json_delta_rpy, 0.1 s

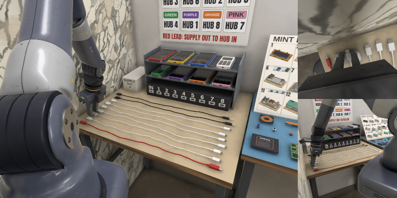R 545 128 19, 13 27 -95, 90 -43 0, 23. Base. Camera -161 -204 471, 87 10 -49, 7 -100 -7

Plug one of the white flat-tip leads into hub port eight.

{"arm": {"position": {"x": -2.1, "y": -3.9, "z": -0.1}}}
